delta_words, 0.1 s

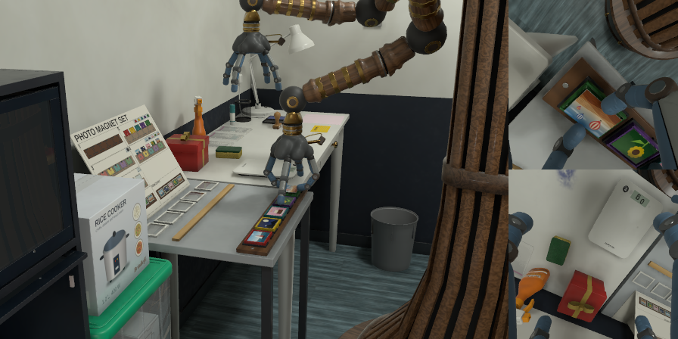R -10 329 2039, 0 100 0, -53 0 -85, 195, tips 0 -110 179, 109 0 179, 0 109 179, -109 0 179. L 115 605 1692, 0 100 0, 96 0 -28, 35, tips 0 27 163, 137 0 165, 0 -28 162, -137 0 165. Base. Camera 631, 0 30 95, 100 0 0

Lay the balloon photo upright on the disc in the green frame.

R right 0 L down 1 near 1 close 1t500499500i500500500m500501500r501500500 B500500500
